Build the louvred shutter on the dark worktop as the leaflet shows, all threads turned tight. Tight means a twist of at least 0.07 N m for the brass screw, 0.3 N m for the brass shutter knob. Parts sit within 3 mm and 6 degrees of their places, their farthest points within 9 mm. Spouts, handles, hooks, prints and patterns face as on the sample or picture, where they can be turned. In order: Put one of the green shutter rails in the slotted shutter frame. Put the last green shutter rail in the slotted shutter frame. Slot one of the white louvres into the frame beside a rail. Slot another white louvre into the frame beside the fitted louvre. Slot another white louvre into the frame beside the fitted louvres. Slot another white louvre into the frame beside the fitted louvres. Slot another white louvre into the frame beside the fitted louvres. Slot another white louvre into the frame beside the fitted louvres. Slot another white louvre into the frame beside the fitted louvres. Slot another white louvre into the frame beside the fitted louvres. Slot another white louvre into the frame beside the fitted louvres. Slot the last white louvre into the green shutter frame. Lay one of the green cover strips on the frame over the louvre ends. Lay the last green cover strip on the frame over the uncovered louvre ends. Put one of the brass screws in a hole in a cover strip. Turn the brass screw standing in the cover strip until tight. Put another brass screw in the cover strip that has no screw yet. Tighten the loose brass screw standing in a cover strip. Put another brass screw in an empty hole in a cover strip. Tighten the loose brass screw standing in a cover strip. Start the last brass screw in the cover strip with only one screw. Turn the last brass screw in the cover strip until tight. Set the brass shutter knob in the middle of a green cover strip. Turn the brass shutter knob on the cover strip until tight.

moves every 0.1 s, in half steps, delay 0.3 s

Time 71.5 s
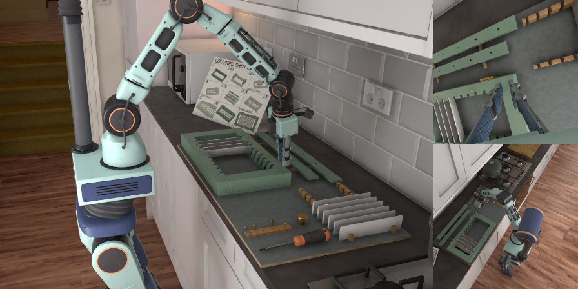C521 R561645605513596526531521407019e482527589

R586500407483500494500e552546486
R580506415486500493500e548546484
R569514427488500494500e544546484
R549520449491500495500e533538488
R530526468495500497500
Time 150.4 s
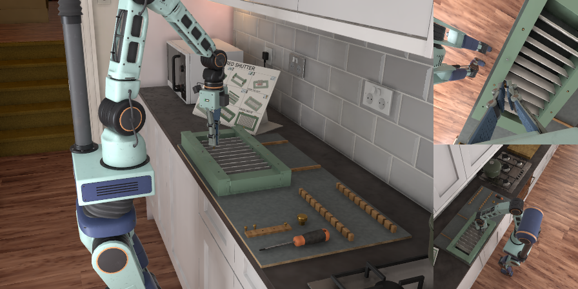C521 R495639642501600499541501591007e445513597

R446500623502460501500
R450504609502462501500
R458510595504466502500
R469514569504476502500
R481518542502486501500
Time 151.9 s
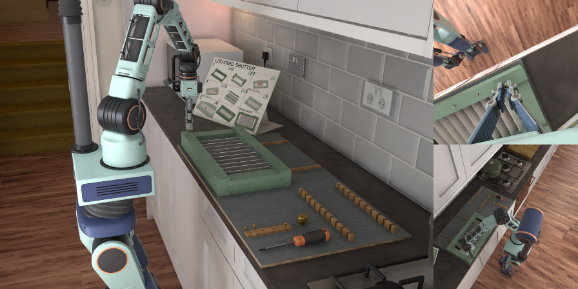C521 R473644688500600500487500599007e451522621

R500514500
R502514501
R502510501
R501506498
R501504498
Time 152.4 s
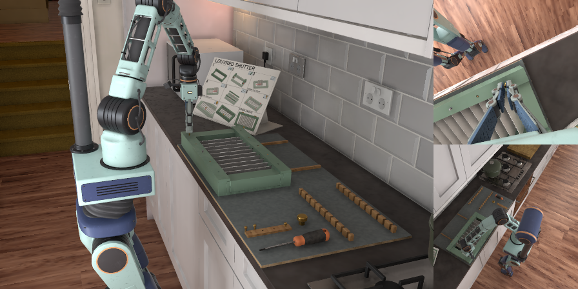C521 R473647689500600500486500599007e453523623

R500502500
hold
hold
R500502500
R500504500
R500508500
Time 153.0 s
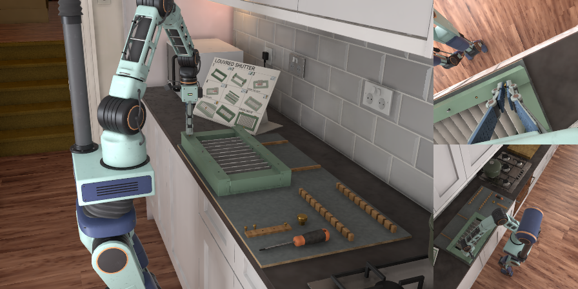C521 R473649688500600500486500599007e453524623

R500510500
R500508500
R500504500
R500504500
hold
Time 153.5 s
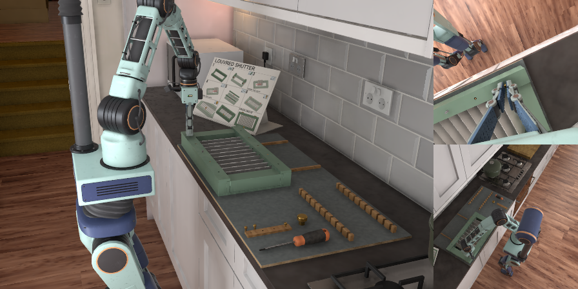C521 R473650689500600500486500599007e453524624

hold
R500504500500518500500
R500502500500540500500
R500502500500562500500
R500502500500578500500
R500500500501586498500e475498510
R500500500501584498500
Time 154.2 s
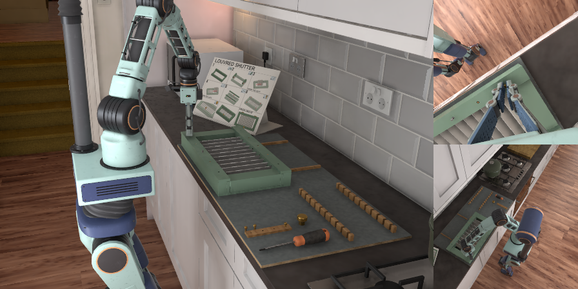C521 R473650689500600500514500599007e452524625

R502500501500570500500
R502498501501550498510
R502498501501528498506
hold
R503498499
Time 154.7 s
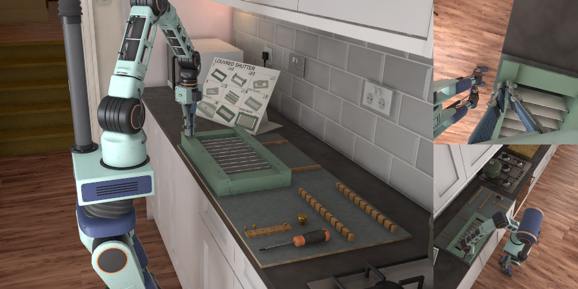C521 R473650689500600500574500567012e447524626

hold
hold
hold
R500506500
R500510500
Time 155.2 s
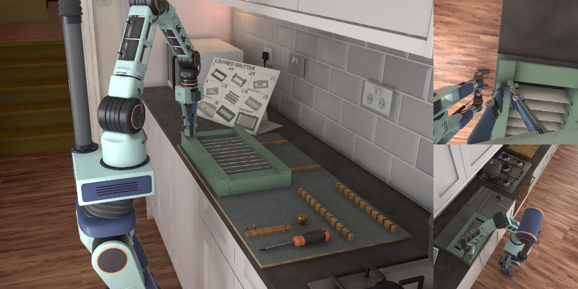C521 R473650688500600500576500566013e447524626

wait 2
R501498503
R503496508
R497496514
R489498517
R485498512
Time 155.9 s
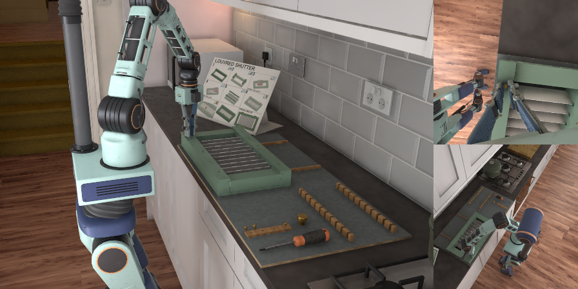C521 R474651689500600500575500566014e447524627

R487498498
R497498485
R508498484
R514500478
R515500479
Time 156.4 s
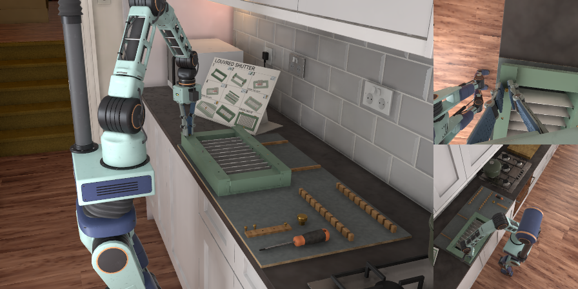C521 R471650690500600500575500566014e446524627

R516500490
R514500503
R504500513
R492500516
R485500524
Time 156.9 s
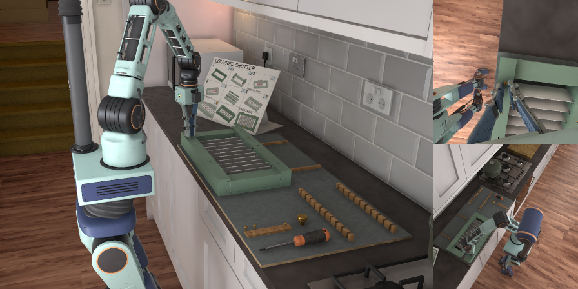C521 R475650687500600500575500566013e448524626

R483500525
R485500512
R487500498
R497500485
R507500481
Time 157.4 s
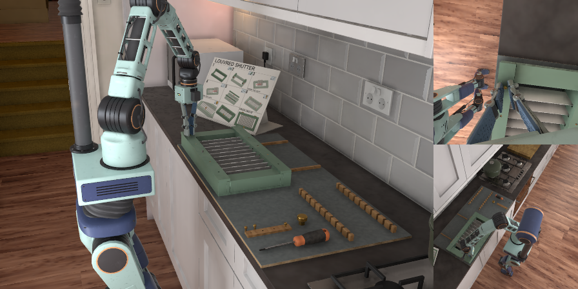C521 R472650691500600500575500566013e447525628

R514500478
R515500479
R516500490
R513500505
R503500515
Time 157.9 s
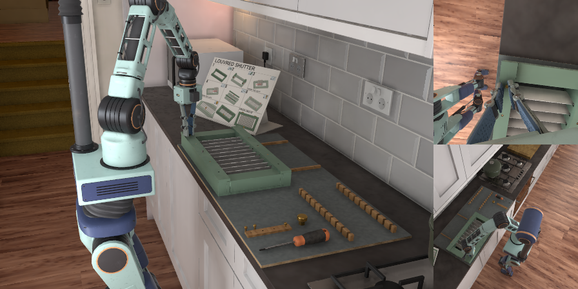C521 R473650687500600501575499566014e447523625

R492502516
R489502512
R491500504
hold
hold
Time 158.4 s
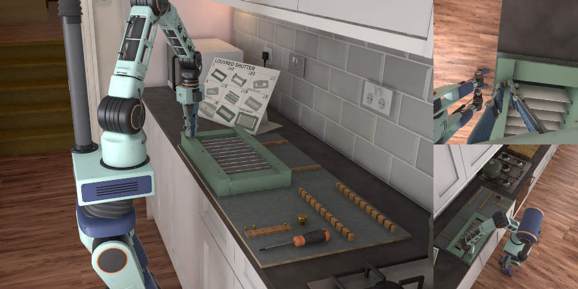C521 R474650688500600500575500566013e448524627

hold
R504502502
R505502503
R498500508e493504510
R491500513
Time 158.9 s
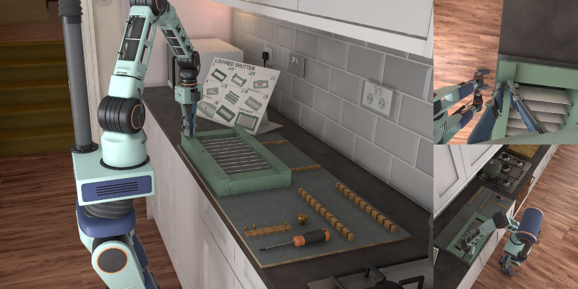C521 R473650689500600500575500566013e448524626

R486500509
R486500497
R496500487
R508500484
R514500478
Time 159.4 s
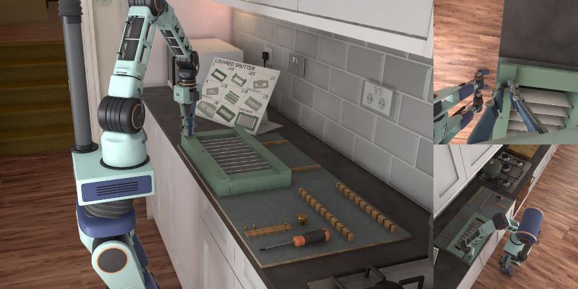C521 R471650690500600500575500566013e446524627

R515500479
R514500489
R513500502
R504500513
R493500519
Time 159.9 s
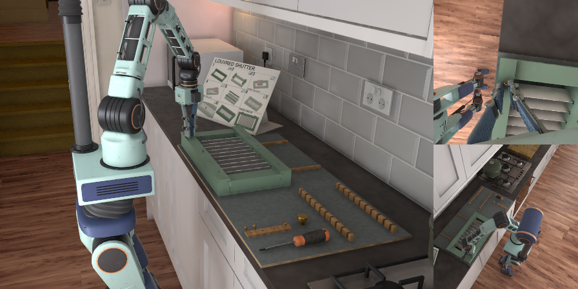C521 R474650686500600500575500566013e447523625

R486500522
R485500521
R484500510
R486500497
R496500487
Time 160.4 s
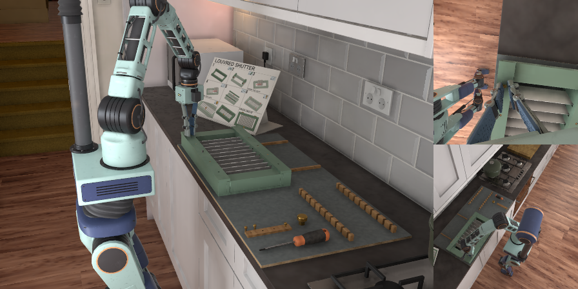C521 R473650690500600500575500566013e447525628

R508500484
R514500478
R515500479
R514500489
R513500502
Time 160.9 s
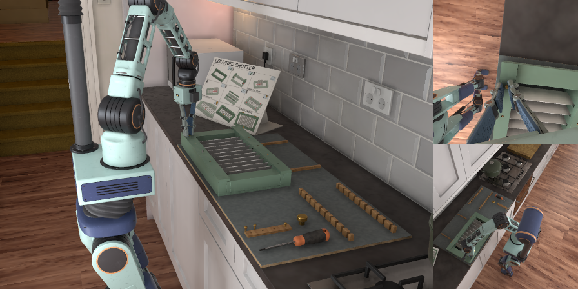C521 R473650688500600501575499566014e446523626

R504500513
R491500518
R486500522
R485500521
R484500510
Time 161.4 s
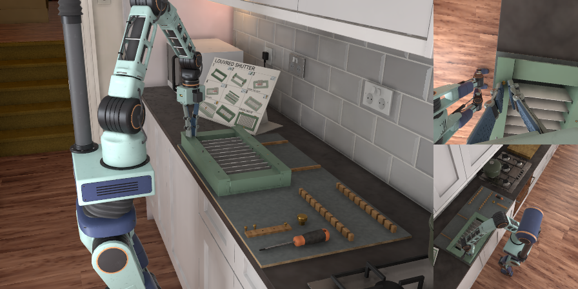C521 R474650688500600500575500566014e447524627

R486500497
R498500486
R509500482
R514500478
R514500478
